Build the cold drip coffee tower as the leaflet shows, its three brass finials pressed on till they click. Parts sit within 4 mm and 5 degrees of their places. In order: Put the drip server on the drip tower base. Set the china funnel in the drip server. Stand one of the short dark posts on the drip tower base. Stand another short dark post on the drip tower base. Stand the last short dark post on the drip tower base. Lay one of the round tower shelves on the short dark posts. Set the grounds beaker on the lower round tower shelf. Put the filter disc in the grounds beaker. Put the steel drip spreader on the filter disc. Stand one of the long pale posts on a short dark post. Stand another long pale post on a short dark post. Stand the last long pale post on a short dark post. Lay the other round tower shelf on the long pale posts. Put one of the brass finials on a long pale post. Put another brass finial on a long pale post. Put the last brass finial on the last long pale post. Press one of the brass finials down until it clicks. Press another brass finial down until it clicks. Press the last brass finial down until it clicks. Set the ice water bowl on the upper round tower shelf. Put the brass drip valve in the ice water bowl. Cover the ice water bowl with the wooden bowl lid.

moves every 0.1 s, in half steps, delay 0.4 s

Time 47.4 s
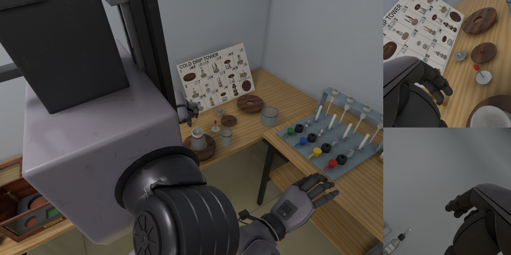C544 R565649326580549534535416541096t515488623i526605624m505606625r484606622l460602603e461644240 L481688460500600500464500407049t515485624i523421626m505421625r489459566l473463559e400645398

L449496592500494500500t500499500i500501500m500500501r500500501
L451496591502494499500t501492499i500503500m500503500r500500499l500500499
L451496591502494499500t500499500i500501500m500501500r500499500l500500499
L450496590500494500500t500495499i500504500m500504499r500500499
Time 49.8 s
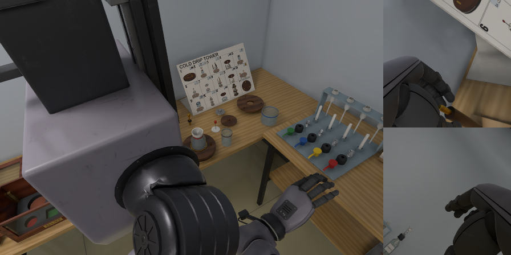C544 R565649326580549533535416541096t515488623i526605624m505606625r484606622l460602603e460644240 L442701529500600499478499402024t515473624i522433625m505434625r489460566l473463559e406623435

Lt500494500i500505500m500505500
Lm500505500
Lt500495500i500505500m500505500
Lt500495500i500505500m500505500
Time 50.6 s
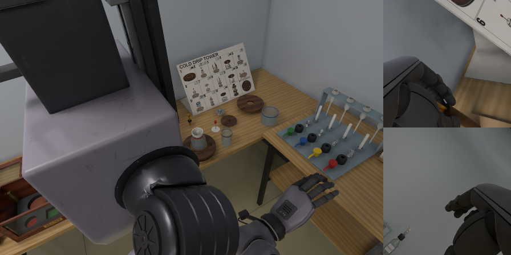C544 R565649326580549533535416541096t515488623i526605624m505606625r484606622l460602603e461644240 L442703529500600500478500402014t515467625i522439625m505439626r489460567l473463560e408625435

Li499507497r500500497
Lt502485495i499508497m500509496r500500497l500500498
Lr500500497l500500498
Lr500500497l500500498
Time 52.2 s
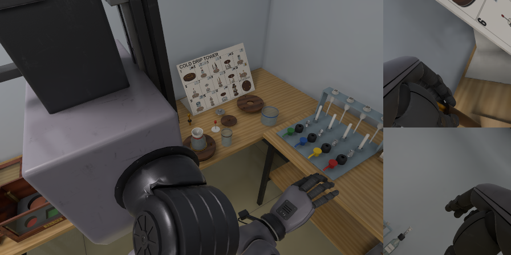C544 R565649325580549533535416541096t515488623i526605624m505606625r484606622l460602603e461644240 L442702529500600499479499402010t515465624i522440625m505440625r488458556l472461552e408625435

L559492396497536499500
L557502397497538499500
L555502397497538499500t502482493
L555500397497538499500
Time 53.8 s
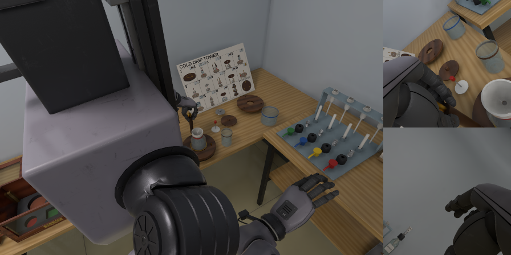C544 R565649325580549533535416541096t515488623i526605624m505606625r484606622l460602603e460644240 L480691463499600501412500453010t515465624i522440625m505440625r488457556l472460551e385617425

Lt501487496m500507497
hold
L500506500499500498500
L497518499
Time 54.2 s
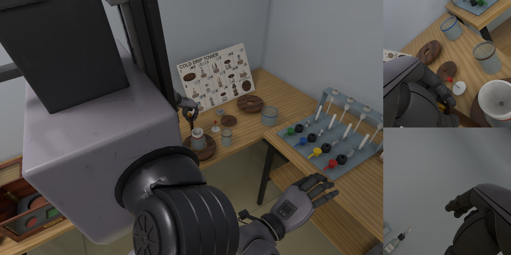C544 R565649325580549533535416541096t515488623i526605624m505606625r484606622l460602603e460644240 L480691463499600500411499454010t515465624i522440625m505440625r488457556l472460551e386618424

L497526499499500498500
L500524500
L503514501
L500506500
hold
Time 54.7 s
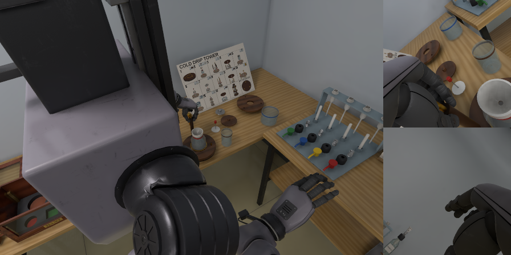C544 R565649326580549533535416541096t515488623i526605624m505606625r484606622l460602603e461644240 L480693463500600500411500454010t515465624i522440625m505440625r488457556l472460551e386620423

hold
hold
L501510502
L500518500t501490497i500505498m500505498
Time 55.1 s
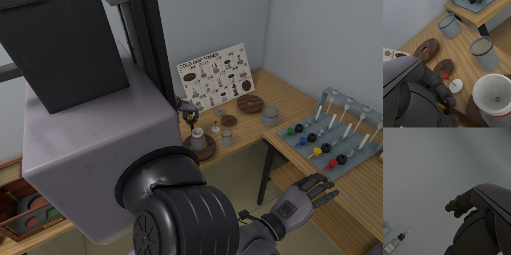C544 R565649325580549533535416541096t515488623i526605624m505606625r484606622l460602603e460644240 L480696463500600499411500454010t515465624i522440625m505440625r488457556l472460551e387624420

Lt500497499i500502499m500502499
L500504500t500501500i500499500m500499500
hold
Li500499500m500499500
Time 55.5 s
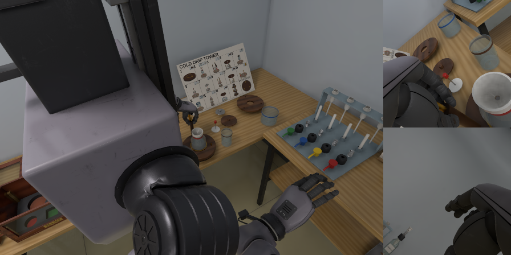C544 R565649326580549533535416541096t515488623i526605624m505606625r484606622l460602603e461644240 L480698463500600500411500454010t515465624i522440625m505440625r488457556l472460551e387625419

Lt500501500i500499500m500499500
Lt500503500i500497500m500497500
Lt500507500i501494500m500494500r500501503l500501502
Lt500505500i500496500m500496500r500502506l500501504
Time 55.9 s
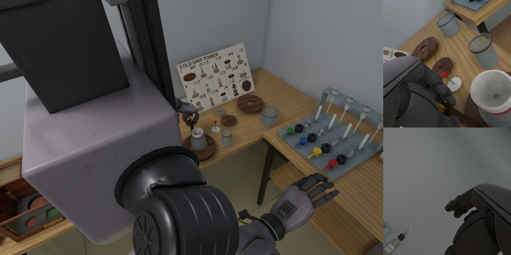C544 R565649326580549533535416541096t515488623i526605624m505606625r484606622l460602603e460644240 L480699463500600500411500454013t515467624i522439625m505439626r488457556l472460551e388627418

Lr500503507l500501505
L500496500r500501505l500501505
L498470501r500500504l500501504
L498444505500498500500t500501500i500499500m500499500l500501503
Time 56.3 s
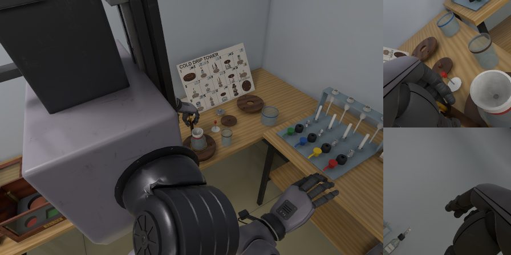C544 R565649326580549533535416541096t515488623i526605624m505606625r484606622l460602603e461644240 L480699463500600500411500454022t515472625i522434625m505434626r488458558l472461552e388627418

L498430520500492500500t500504500i500495500m500496500r500500502
L497436534500484500500t500506500i501494500m500494500
L495462550500476500500l500500501
L494488563499470498500m500498500
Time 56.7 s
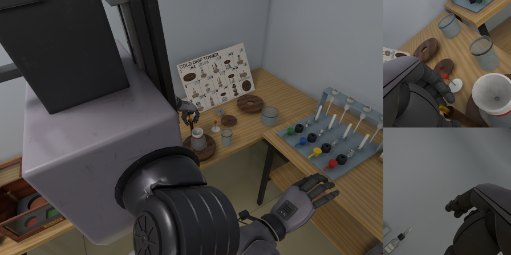C544 R565649325580549533535416541096t515488623i526605624m505606625r484606622l460602603e461644240 L480695463500600500411500454024t515473624i522434625m505433626r489460565l473462558e387624420

L492500570499468498500
L490504571500466500500
L491504573501466502500
L490502571501468502500
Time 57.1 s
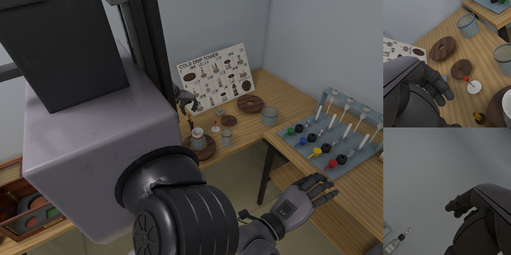C544 R565649326580549533535416541096t515488623i526605624m505606625r484606622l460602603e461644240 L479684472500600500419500442036t515478624i523428625m505428626r489460566l473462559e386604435

L493502561501472502500
L493502551502476499500
L497502529502486499500
hold
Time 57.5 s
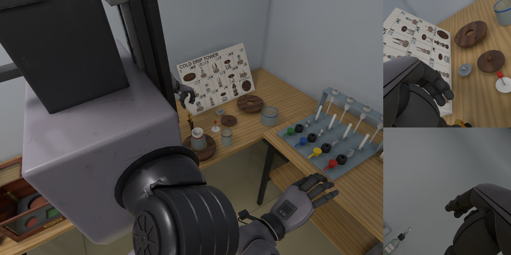C544 R565649325580549533535416541096t515488623i526605624m505606625r484606622l460602603e460644240 L477685487501600499435500424036t515479624i523427625m505428626r489460566l473462560e389610434

hold
hold
B497501500
B488503500
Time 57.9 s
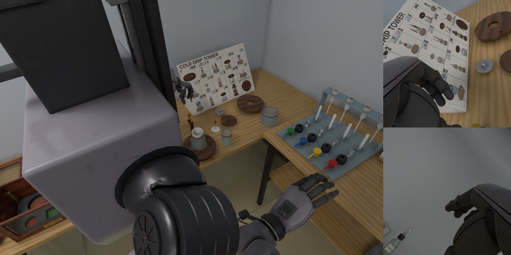C544 R565649325580549533535416541096t515488623i526605624m505606625r484606622l460602603e460644240 L476685496501600500446500416036t515479624i523427625m505428626r489460566l473462560e394616433

B475505500
B463507500
B452509500
B444511500
B439512499
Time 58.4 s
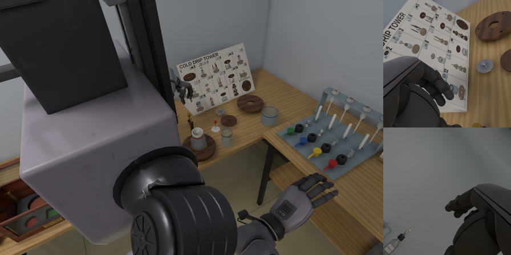C544 R563648325580549533535416541096t515488623i526605624m505606625r484606622l460602603e459644240 L474685496501600500446500416036t515479624i523427625m505428626r489460566l473462560e392616433

B436512499
B439512500
B441511500
B448510500
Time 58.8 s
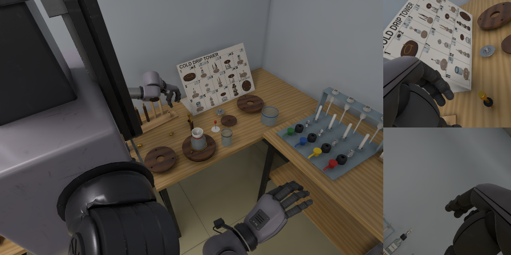C544 R544649320580549533535416541096t515488623i526605624m505606625r484606622l460602603e440644234 L455685490501600500446500416036t515479624i523427625m505428626r489460566l473462560e373616427

B457508500
B468506500
B481504500
hold
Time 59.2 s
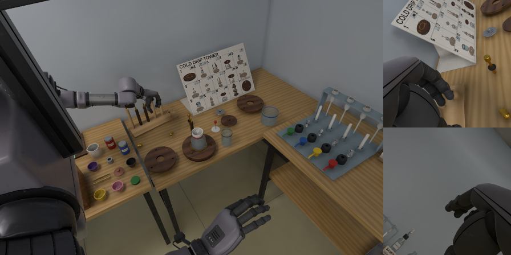C544 R518649311580549533535416541096t515488623i526605624m505606625r484606622l460602603e414644226 L429685482501600500446500416036t515479624i523427625m505428626r489460566l473462560e347616420

hold
hold
hold
hold
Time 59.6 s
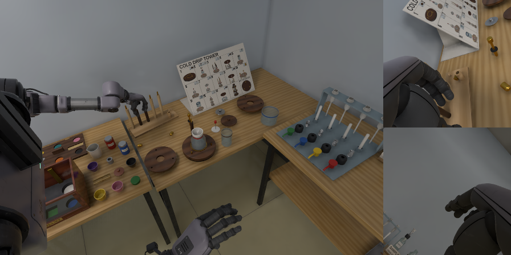C544 R503649307580550533535416541096t515488623i526605624m505606625r484606622l460602603e400644222 L414685477501600500446500416036t515479624i523427625m505428626r489460566l473462560e333616415

hold
hold
L496500532500486500500
L492500564500470500500
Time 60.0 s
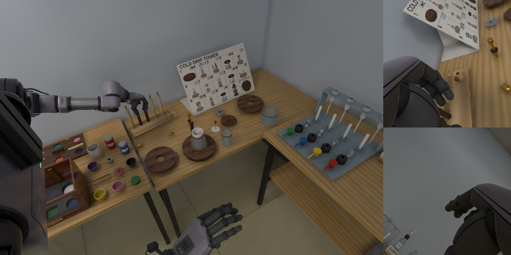C544 R504649307580549533535416541096t515488623i526605624m505606625r484606622l460602603e400644222 L415685478501600500446500416036t515479624i523427625m505428626r489460566l473462560e333616415

L492500581500462500500
L489500584501460502500
L489500584501460502500
L490500582501462502500
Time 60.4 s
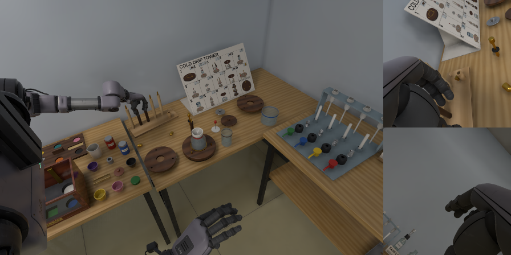C544 R504649307580549533535416541096t515488623i526605624m505606625r484606622l460602603e400644222 L415685480500600500449500414036t515479624i523427625m505428626r489460566l473462560e334617415

L492500575503466501500
L491500562503470501500
L493502535501482502500
L498502512
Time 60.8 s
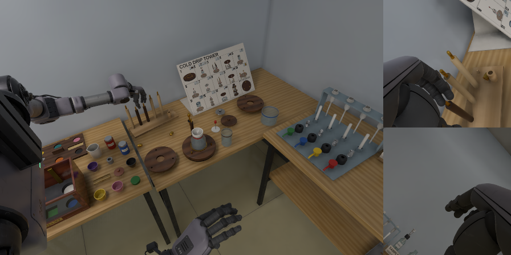C544 R504649307580549533535416541096t515488623i526605624m505606625r484606622l460602603e400644222 L412685497500600499475500403036t515479624i523427625m505428626r489460566l473462560e348626416

L499500503
hold
L500504500502500499500t500497500i500501500m500502500
L502526495t500495500i500505500m500505500
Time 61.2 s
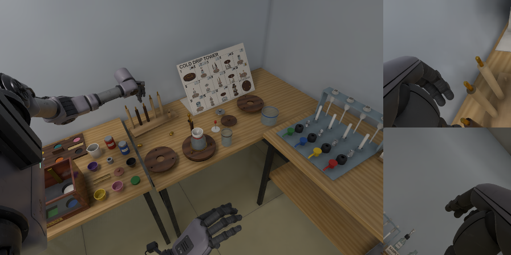C544 R504649307580549533535416541096t515488623i526605624m505606625r484606622l460602603e400644222 L411685510500600499495499400036t515479624i523427625m505428626r489460566l473462560e362629418

L503550492
L503562492i500501500m500502500
L501560497502500499500t501491498i500503499m500504498r500500498l500500499
L500554500t500499500i500501500m500501500r500501500l500501500
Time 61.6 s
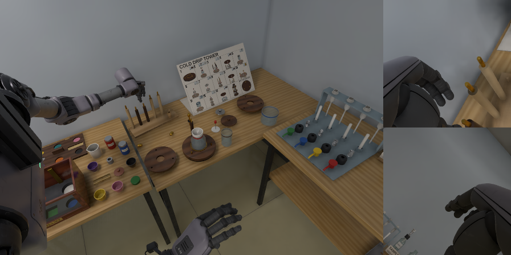C544 R504649307580549533535416541096t515488623i526605624m505606625r484606622l460602603e400644222 L411685510500600500496500400035t515478624i523428625m505428626r489460566l473462560e362630418

L500540500l500501500
L500520500t500504501r500500501l500500501
Lm500499500l500499500
hold
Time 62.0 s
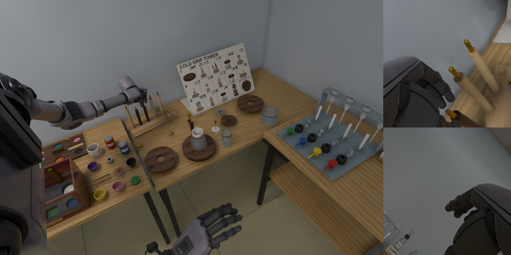C544 R504649307580549533535416541096t515488623i526605624m505606625r484606622l460602603e400644222 L411697509500600500496500400025t515472624i522432625m505433625r489460566l473462559e368634415

L500500500t500498500i500501500m500502500
Lt500494500i500505500m500505500
Li499508500m500505500
Lt500495500i500505500m500505500
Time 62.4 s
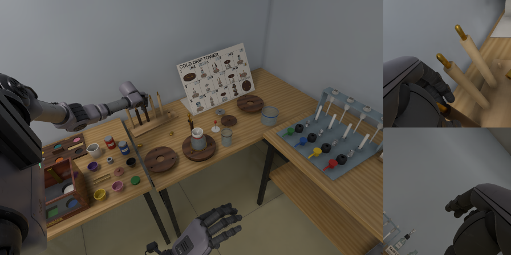C544 R504649307580549533535416541096t515488623i526605624m505606625r484606622l460602603e400644222 L411703509500600501496501400026t515473624i522433625m505433625r489460566l473462560e372635414

Lt500495500i500505500m500505500
Lt500496499i500502499m500502499
Lt501488496i500506498m500505497r500500498l500500498
Lt502481493i499509497m500508496r500500497
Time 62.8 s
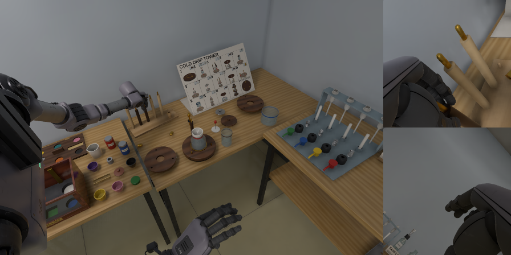C544 R504649307580549533535416541096t515488623i526605624m505606625r484606622l460602603e400644222 L411703509500600501496501400015t515468625i522438625m505437625r489460566l473462559e372635414

Lt502480493i499509497m500509496r500500497l500500497
Lt502481493i499511497m500510496r500500497
Lr500500497l500500498
Lt501484494i499509497m500509496r500500497l500500498
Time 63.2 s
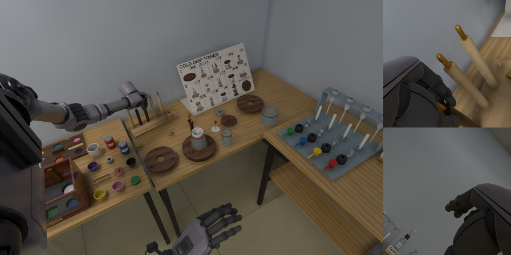C544 R504649307580549533535416541096t515488623i526605624m505606625r484606622l460602603e400644222 L411703509500600501496501400011t515465624i522440625m505439625r489460565l473462558e372635414

Lt501487495i499507497m500507497r500500497l500500498
Lr500499497l500499498
Lr500499497l500499498
Ll500499498
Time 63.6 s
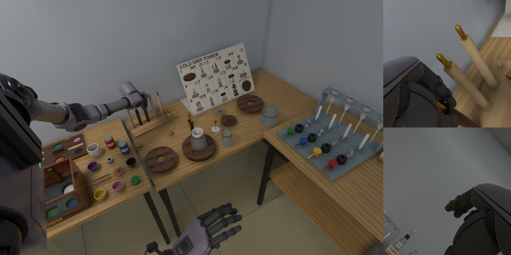C544 R504649307580549533535416541096t515488623i526605624m505606625r484606622l460602603e400644222 L411703509500600501496501400009t515465624i522441625m505440625r489460561l473462556e372635414

L502500499
Lr500499499l500499498
hold
hold
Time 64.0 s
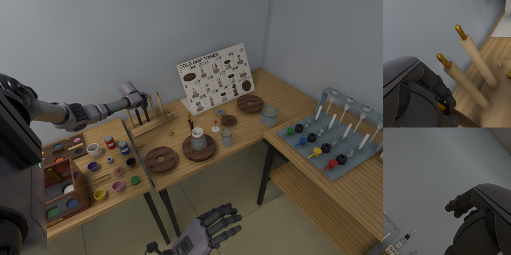C544 R504649307580549533535416541096t515488623i526605624m505606625r484606622l460602603e400644222 L411703509500600501496501400010t515465624i522441625m505440625r488459557l473461553e372635414

L502466495
L508438482500504500500
L519448451500514500500t502485495r500499500
L534476415498522501500t502483494i499508497m500508496
L541494394498526501500t502481493i499509497m500509496
L544498396499526498500t502480493i499510497m500510496
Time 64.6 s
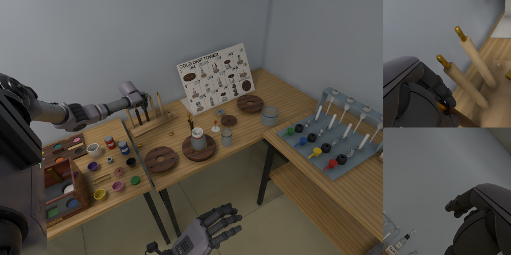C544 R504649307580549533535416541096t515488623i526605624m505606625r484606622l460602603e400644222 L412700508500600501496501400010t515466624i522441625m505440625r488458556l472460551e370635414

L545498395499528498500
L547500399498528501500
L557500401498528501500
L563498405497528499500
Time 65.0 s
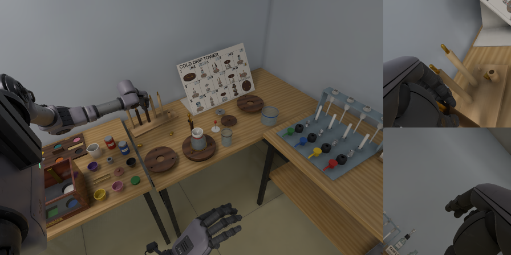C544 R504649307580549533535416541096t515488623i526605624m505606625r484606622l460602603e400644222 L418693493500600501482501402010t515465624i521441625m505440625r488457556l472460551e356636409

L571498410497528499500
L577498419498528501500t502483494i499509497m500509496
L586498426500530500500t501485495i499508497m500508497
L590498430499528498500t501487496i499507497m500507497
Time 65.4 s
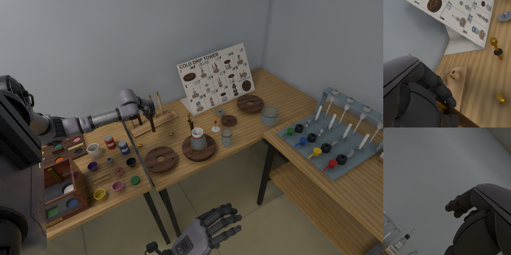C544 R504649307580549533535416541096t515488623i526605624m505606625r484606622l460602603e400644222 L428692472500600501463501407009t515465624i521441625m505440625r488457556l472460551e352641400

L591498439499526498500
L594498444500526500500
L598496444498528501500
L593496449498526501500
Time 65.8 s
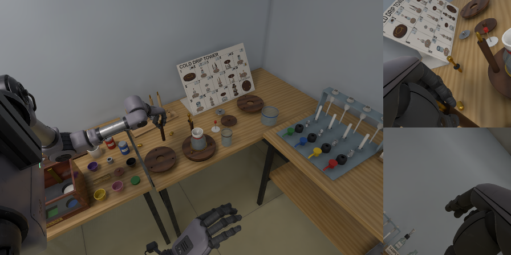C544 R504649307580549533535416541096t515488623i526605624m505606625r484606622l460602603e399644222 L445692454500600501444501417010t515465624i521441625m505440625r488457556l472460551e363650387

L578498457499522498500
L559500465499516498500
L529500482500508500500
hold
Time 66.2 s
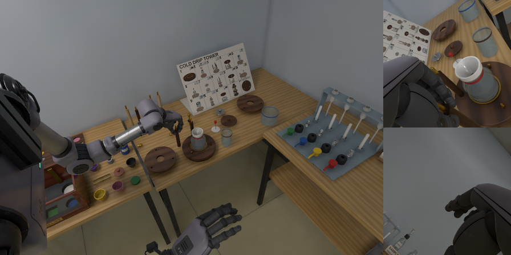C544 R504649307580549533535416541096t515488623i526605624m505606625r484606622l460602603e399644222 L465691441500600500429500430010t515466624i521441625m505440625r488457556l472460551e383655377

hold
hold
L501512502502500499500
L501524502
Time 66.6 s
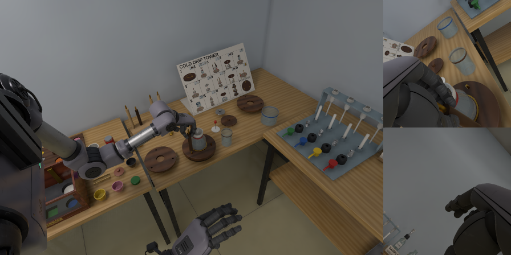C544 R504649307580549533535416541096t515488623i526605624m505606625r484606622l460602603e400644222 L478691434501600500421500439010t515466624i521441625m505440625r488457556l472460551e394654372

L500526500
L499520498
L500512500
hold
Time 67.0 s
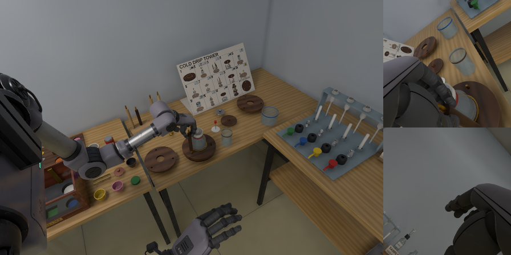C544 R504649307580549533535416541096t515488623i526605624m505606625r484606622l460602603e400644222 L478692434501600501421501439010t515466624i521441625m505440625r488457556l472460551e394654372

hold
hold
L500508500
L500516500501500502500t501489497i500505499m500505498
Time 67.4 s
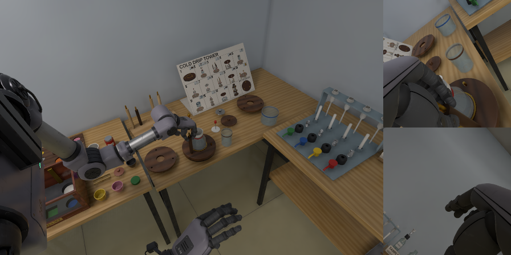C544 R504649307580549533535416541096t515488623i526605624m505606625r484606622l460602603e400644222 L478696434501600501421501439010t515466624i521441625m505440625r488457556l472460551e394654371

L499514498t500496499i500502499m500502499
Lt500501500i500500499m500499500
Li500499500
Lt500501500i500499500m500499500
Li500499500m500499500
